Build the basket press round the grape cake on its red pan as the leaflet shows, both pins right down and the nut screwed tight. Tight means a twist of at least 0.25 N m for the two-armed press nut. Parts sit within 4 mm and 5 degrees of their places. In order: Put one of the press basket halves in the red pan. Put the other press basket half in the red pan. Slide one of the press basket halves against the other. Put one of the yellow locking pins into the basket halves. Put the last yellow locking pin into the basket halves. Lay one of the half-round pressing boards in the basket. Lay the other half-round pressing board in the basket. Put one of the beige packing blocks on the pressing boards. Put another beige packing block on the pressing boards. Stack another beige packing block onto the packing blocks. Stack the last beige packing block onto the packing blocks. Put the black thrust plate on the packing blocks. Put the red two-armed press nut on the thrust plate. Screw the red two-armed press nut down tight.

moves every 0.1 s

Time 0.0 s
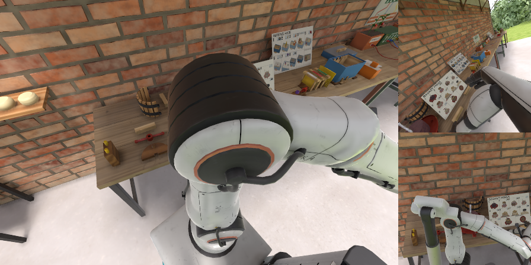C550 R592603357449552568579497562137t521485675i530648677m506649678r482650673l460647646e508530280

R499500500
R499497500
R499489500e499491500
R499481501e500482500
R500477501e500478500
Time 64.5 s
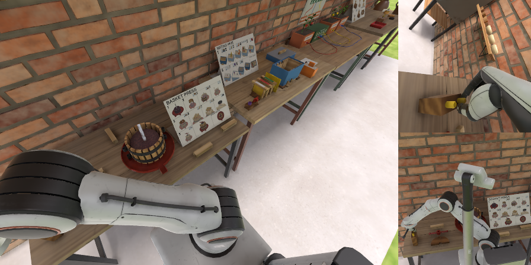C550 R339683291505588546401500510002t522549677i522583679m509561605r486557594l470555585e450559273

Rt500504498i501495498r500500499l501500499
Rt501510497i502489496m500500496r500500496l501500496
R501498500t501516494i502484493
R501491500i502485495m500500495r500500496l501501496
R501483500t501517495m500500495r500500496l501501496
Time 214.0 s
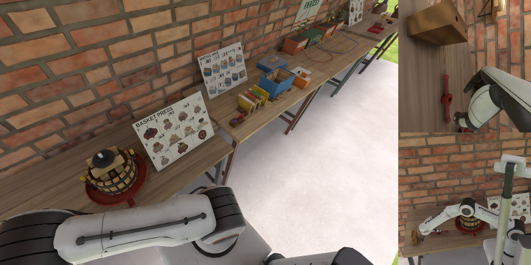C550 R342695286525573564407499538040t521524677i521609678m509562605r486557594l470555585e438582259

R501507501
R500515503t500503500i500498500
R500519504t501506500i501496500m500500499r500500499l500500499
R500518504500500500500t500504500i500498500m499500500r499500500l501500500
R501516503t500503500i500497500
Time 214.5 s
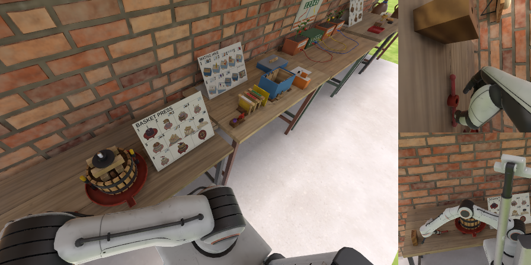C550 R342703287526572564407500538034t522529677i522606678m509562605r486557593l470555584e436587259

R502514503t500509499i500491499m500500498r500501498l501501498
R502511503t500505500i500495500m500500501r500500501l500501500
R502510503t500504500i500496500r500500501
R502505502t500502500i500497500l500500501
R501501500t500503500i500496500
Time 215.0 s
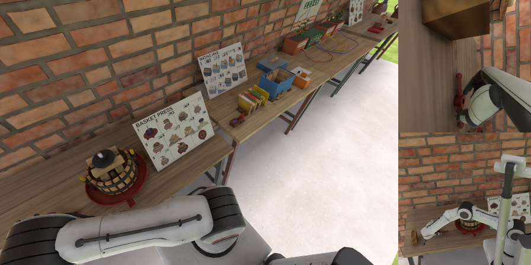C550 R343709289526572564407500538024t521535676i522600678m509561605r486557594l469556584e434591259

Rt500504500i500496500
Rt500503500i499496500
Rt500503500i499496500
Rt500504500i500495500
Rt500499500i500495500
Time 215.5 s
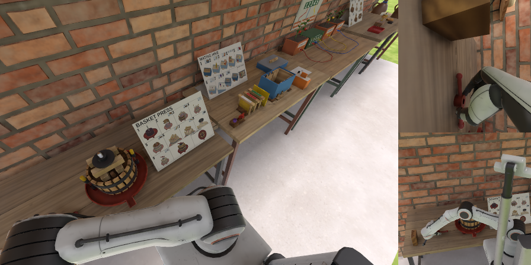C550 R342709288526572564407500538018t521539677i522594678m509561605r486557594l469556584e434591259

Ri500495500
Rt500503499i500497499
Rt501515497i502487496m500500497r500501497l501500498
Rt502526493i503477492m500499495r500500496l501500496
R501498500t502530491i504472490r500500496
R501493500m500500495r500500496l501501496
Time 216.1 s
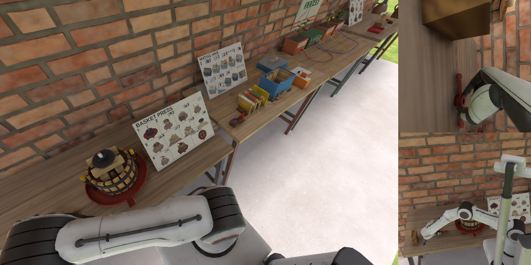C550 R342709288526572564407500538014t521541676i521591677m509561601r486557590l470556581e434591259

R501486500t503529491m500500495r500500496l501501496
R501480500r500501496
R501477500m500500496r500501496l500501497
R501480500m500500496r500501496l500501497
R500485500
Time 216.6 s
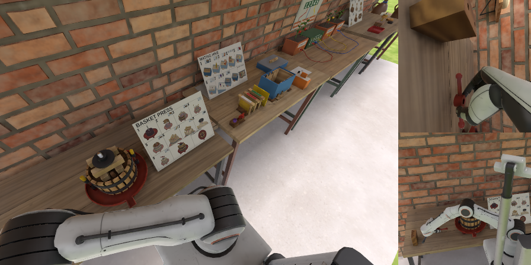C550 R342701289525573564407499537014t521541676i521591677m509561596r486558585l470558576e436585259

R501492500m500500496r500501496l500501497
hold
Rm500501497r500502498l500501498
hold
R502497500m500502498r499502499
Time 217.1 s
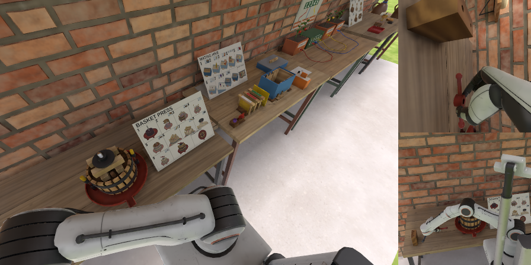C550 R342698289526572564407500538015t522541676i521591677m509562590r486560580l469559573e437584260

R505491502500501500500
R509482506
R514472510499501500500
R519463513
R523458515
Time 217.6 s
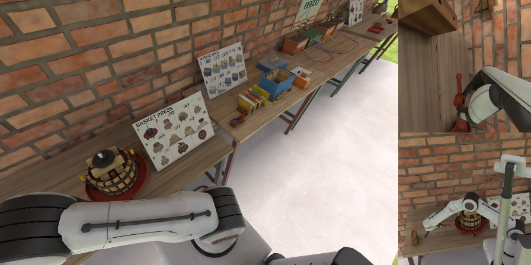C550 R349686293526573563408500538015t522541676i521591677m509564589r486560580l469559573e442572262

R526455516
R527454517
R527455518
R527456519
R528457520
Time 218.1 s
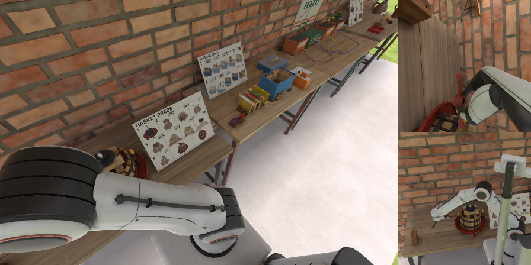C550 R363662303525573563407499538015t522541676i521591677m509564589r486560580l469559573e459551269

R529458521
R530460523
R532462526
R533465528
R533470531501501499500
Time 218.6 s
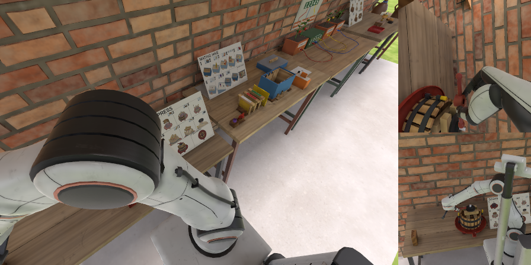C550 R380643317525573563408499538015t522541676i521591677m509564589r486560580l469559573e480537276

R533475534
R532481538
R530487540501502499500
R527495539
R521501534
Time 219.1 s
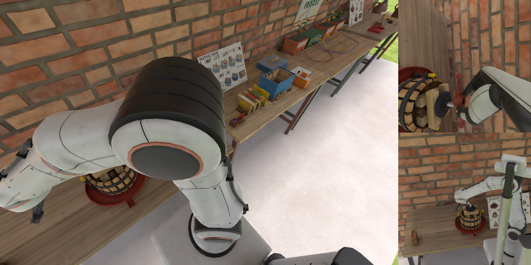C550 R395637337527573563408500540015t522541676i521591677m509564589r486560580l469559573e497532281

R515503526500500500500
R510503517
R506501508500500500500
hold
hold
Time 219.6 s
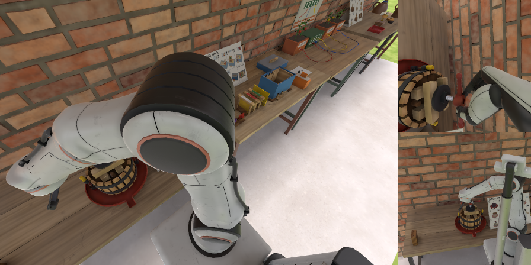C550 R399638344527573562408500540015t522541676i521591677m509564589r486560580l469559573e499531282

hold
hold
R501500500
R501502500t502529491r500501499
R501504500
R500504500
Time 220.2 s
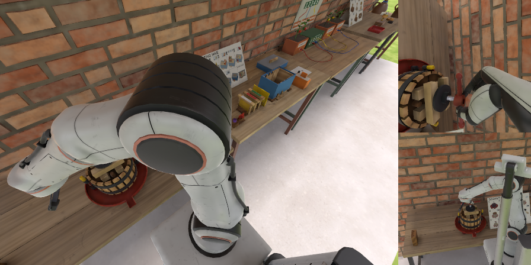C550 R398640343527573563408500540015t522541676i521591677m509564589r486561580l469559572e498532283

R500504500
R501504500
R501504500
R501504500
R502504500
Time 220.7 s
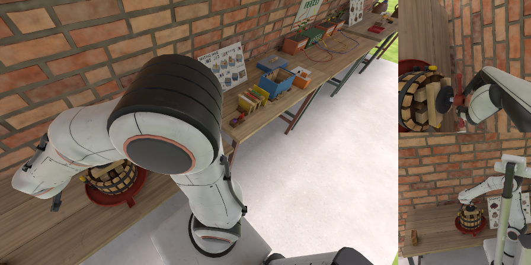C550 R398643344527573563408500540015t521541676i521591677m509564589r486561580l469559572e496532283

R502504500
R502498500
hold
hold
hold
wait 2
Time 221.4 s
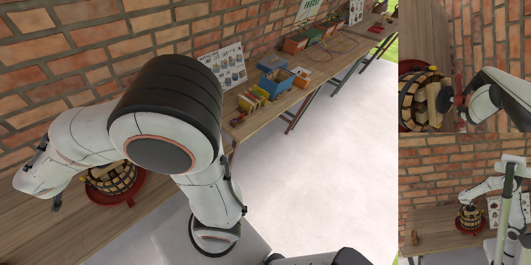C550 R398643344527573563408500539015t521541676i521591677m509564589r486561580l469559572e496532283

R501499501500508500500
R500499502500515500500
R499499502500518500500
R499499502500517500500
R499499502500517499500
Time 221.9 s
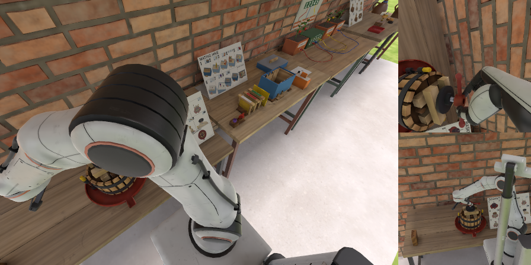C550 R398643344543574552422500563015t521541676i521591677m509564589r486561580l469559572e486535283

R499499502501517499500
R499499502501517500500
R500499502500516500500
R501499502500510500500
hold
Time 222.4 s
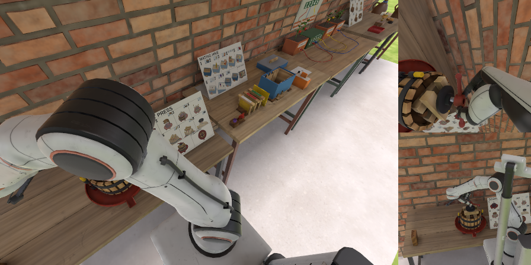C550 R398643344555574540441501581015t521541676i521591677m509564589r486561580l469559572e475540285

R502499500
hold
R502500500t502522493i504479494
Rt500508498i501493498
Rt500499500i500501500
Rt500499500
Rt500498500i500501500
Rt500498500i500502500
Rt500494500i500505500m500499502r500499502l500499502
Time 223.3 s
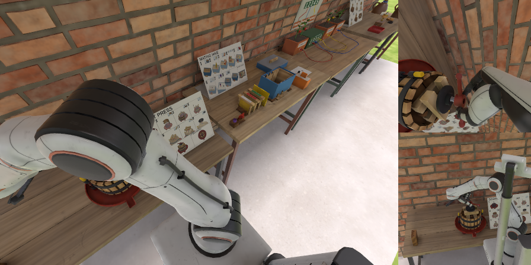C550 R398643344555573540441500580019t521539676i521594678m509564589r486561580l469559572e474540285

Rt501493500i500508500m500499508l500499504
Rt501495500i500505500m500498512r500497508l500498505
Rm500499512r500498506l501497508
R501498500t500498500i500501500m500500508r500499504l501498506
R500493499m500500503r500500503l500501504
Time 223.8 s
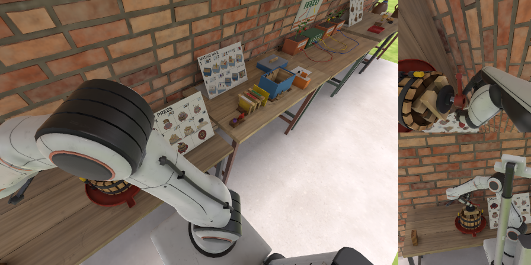C550 R398643344555573540441501580028t521532676i521601678m509561603r486558587l469556581e474540285

R498486498m499501503r500500503l501500503
R497480497
R496478496r500500503
R497481497m500500501r500500503l501499501
R498487498r500500503
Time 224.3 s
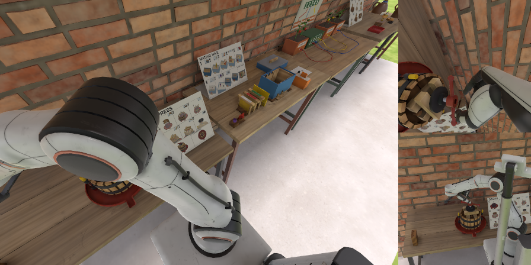C550 R395634342555573540440500580030t521531676i522602678m509562605r486558592l470556584e477539284

R500493499r500499502
hold
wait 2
Rt506503501i500506501m500500501
Rt541522497i500529500m499501521r500499507l500500502
Rt568551479i504567486m497543565r497513549l499500520
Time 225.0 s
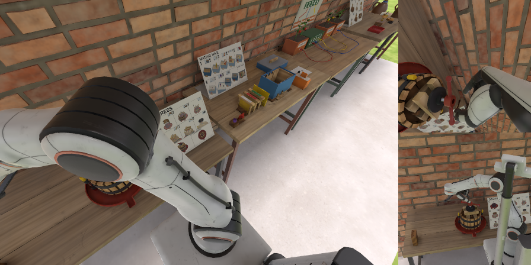C550 R395632342555573540441501580030t533535678i522611679m509561610r486556595l470555585e477539284

Rt567577455i511583468m495617562r491573577l488531557
Rt529588438i512564467m499644521r489636545l476591553
Rt491572445i512531478m501608480r491627503l471611518
Rt478541469i507513488r498579468l481584484
Rt487513492i502500500m500509493r500525480l496528485
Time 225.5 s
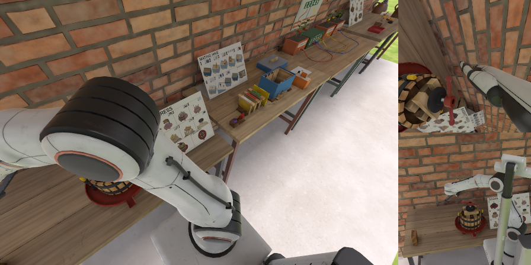C550 R395632342555573540440500580038t586644606i536698644m506709654r475695649l442661633e477539284

Rt497490509i492470524m499470518r501496503l500506496
Rt494469518i487422540m499402522r503438528l503476514
Rt478450517i489387531m502362475r508375505l515418511
Rt460438504i496401509m503390436r510374450l524392471
Rt458445492i500442496m504450433r507421428l520419446
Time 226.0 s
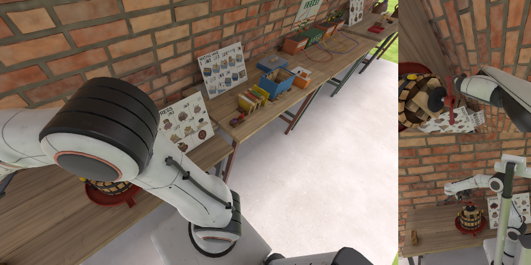C550 R395632342555573540441501581000t560599624i523589682m507571638r483579649l455584640e477539284

Rt471465490i501481496l513471446
Rt487488495i500499499r501497485l505498476
Rt491496493r500500492l502500491
R501499499501501501500t497498498
R501499498501502503500t498498498i499500500
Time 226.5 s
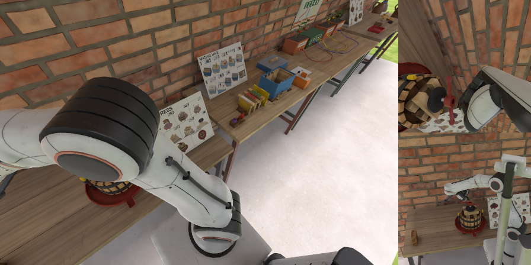C550 R395632342555573540441500581000t532562617i525567677m509562606r486557595l468555585e477539284

R501499497502503506500t499500498r500500499
R502500497504505509500t499502498i500502501
R502501495505507511500
R501501494506507513500t499501499
R501501494506507514500
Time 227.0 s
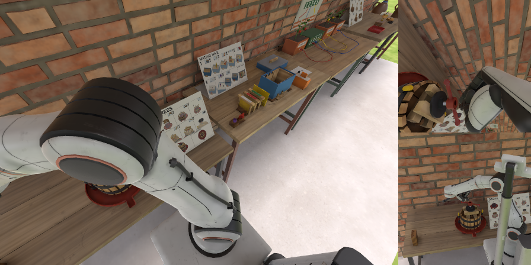C550 R394633340545579541451484586000t530563614i525568677m509562606r486557594l469555585e478538282

R502501495506507514500
R503502495506507514500
R502502494505507515500
R502502494505507515500
R502502495505507515500
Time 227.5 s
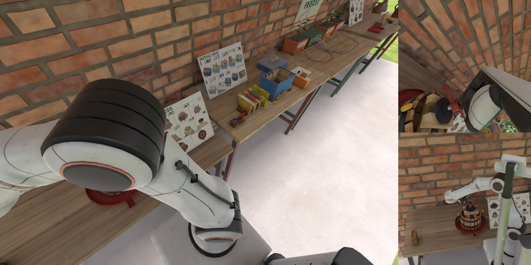C550 R394635337527585545471463588000t530563614i525568677m509562606r486557594l469555585e480537280

R502502495504507515500
R502503495504507514500
R502503495504506514500
R502504495503505513500
R503508497502505511500
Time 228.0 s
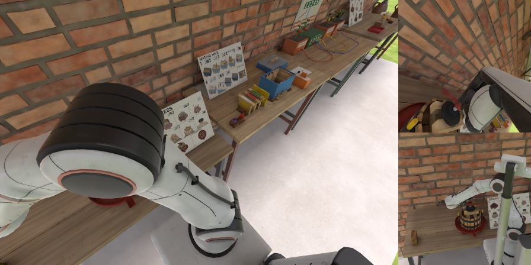C550 R393636334508587549493451587000t530563614i525568677m509562606r486557594l469555585e480537279

R503517498501503506500
R502521499500502503500
R501518500
R501511500500500500500
R501504500
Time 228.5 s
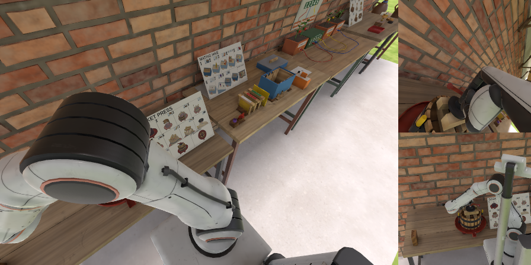C550 R393645334504587550499450587000t530563614i525568677m509562606r486557594l469555585e475540278

hold
hold
R495499506
R489499514
R488500524
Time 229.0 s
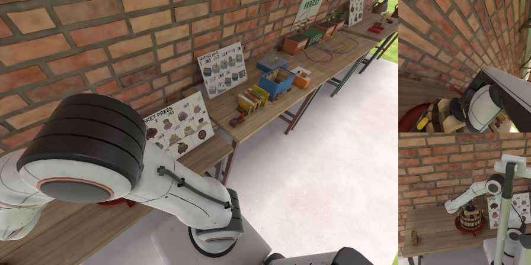C550 R391646336505587550499450587000t530563614i525568677m509562606r486557594l469555585e473541279

R493500532
R505499537
R520499536i499503501
R534499525
R542499511i499503501
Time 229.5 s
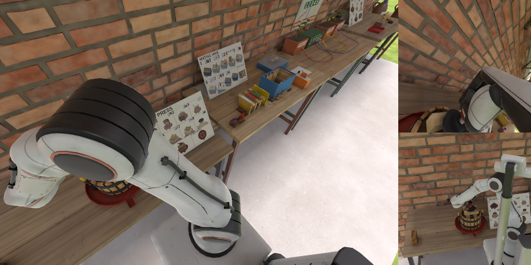C550 R395645353504587549499451587000t532563614i524568677m509562606r486557594l469555585e477539284

R547503493i500501500
R542505478t498498501
R524504464501500500500i500499500
R505501458i500502501
R486500462500500499500
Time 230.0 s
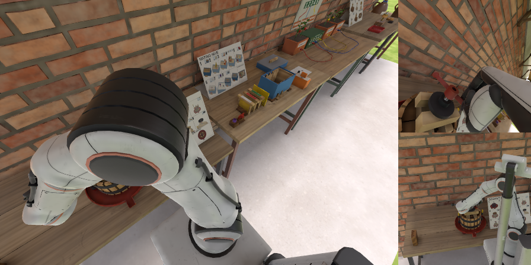C550 R409646340503587550500450587000t529562614i524571678m509562606r486557594l469555585e487535280

R472501471i500497499
R462501486t501500500i500495498
R455501502i502488497
R456503522i502485496
R475503535i501496499
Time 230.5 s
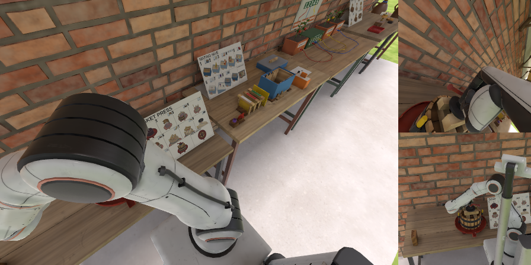C550 R391647337505587549500451587000t530563614i525567676m509562606r486557594l469555585e473541279

R496500541i500501500
R514498540
R530498529
R539499515i499502501
R545500498t498501500
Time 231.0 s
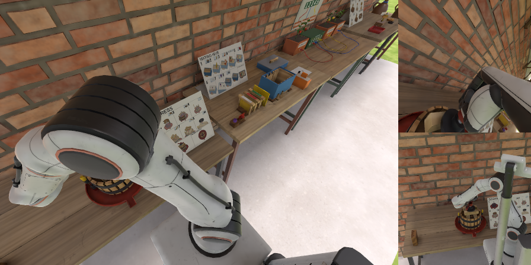C550 R397645353503587549499451587000t532562614i525565676m509562606r486557594l469555585e479538285

R548507484t498500500i499503501
R531505468t498499501i500502501
R511502460
R491500460
R476500467t501500500
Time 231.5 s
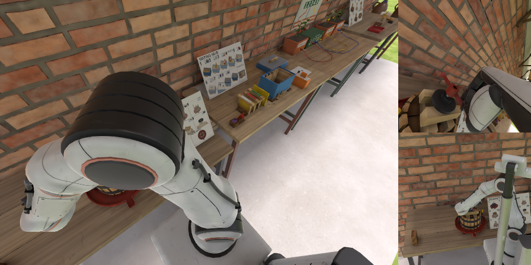C550 R408647338503587550499450587000t529563614i525568677m509562606r486557594l469555585e485535279

R465501481
R457502497i501493498
R457503516t499498501
R472502531
R491499539i500501500
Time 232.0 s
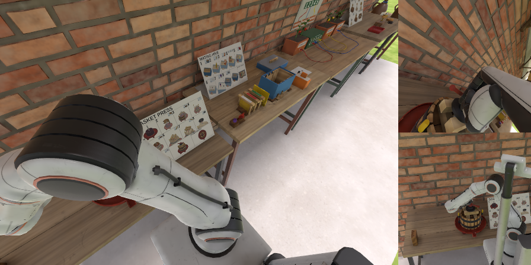C550 R390648340505587549499451587000t530563614i525567677m509562606r486557594l469555585e471542280

R507499541
R525498534i499504501
R537499523
R540499505
R546505494t498501500
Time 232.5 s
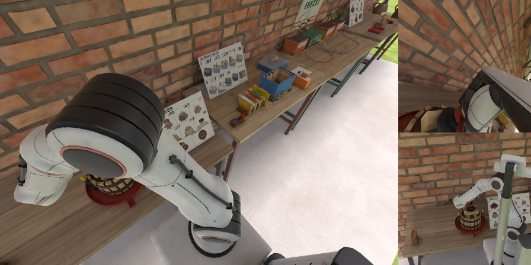C550 R400647354504587549500451587000t531563614i525565676m509562606r486557594l469555585e480537285

R535505486t498500500
R521505483i499503501
R509500488t499500500
Ri500503501
R502500500
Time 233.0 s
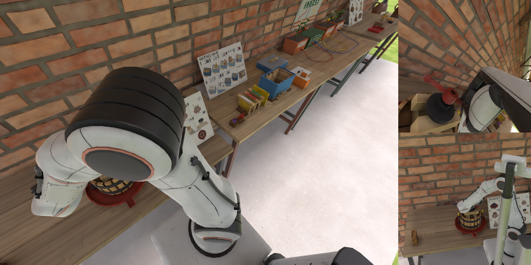C550 R410648348503587550499450587000t529562614i525567677m509562606r486557594l469555585e486535282

Ri500501500
hold
hold
R503500491i499503501
R503500481
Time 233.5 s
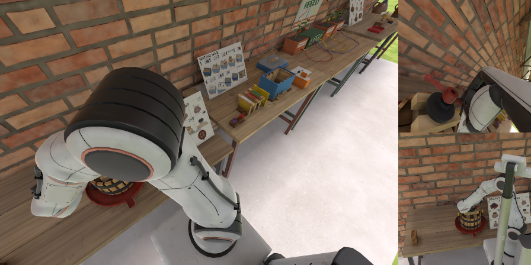C550 R410648347504587549499450587000t529562614i525566676m509562606r486557594l469555585e486535282

R498500472i499504501
R490500469i499502501
R476500473
R465501481
R457501498i501493498
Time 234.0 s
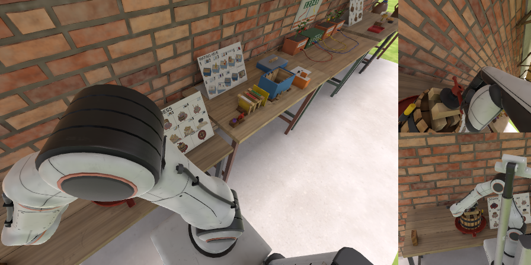C550 R402648333505587549501450587000t531563614i522580680m509562606r486557594l469555585e478538278

R453503517i502488497
R471503533i501495498
R489499541i500498499
R509498541i500501500
R524499536501499501500i500502501
